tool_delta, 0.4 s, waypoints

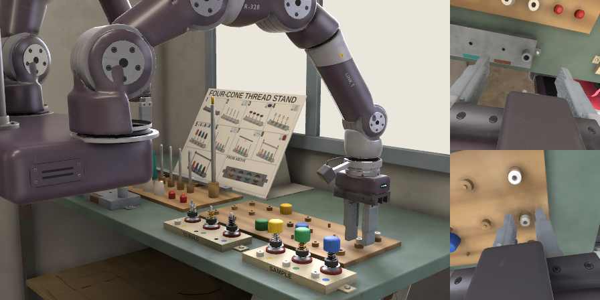R 257 352 1062, -1 100 0, 65 0 -76, 29. L -231 195 1445, 0 100 0, 64 0 -76, 94. Base. Camera 385, 0 17 99, 100 1 0

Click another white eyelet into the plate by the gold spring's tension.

R500500500500500500471 L500500500500500500500 B500500500
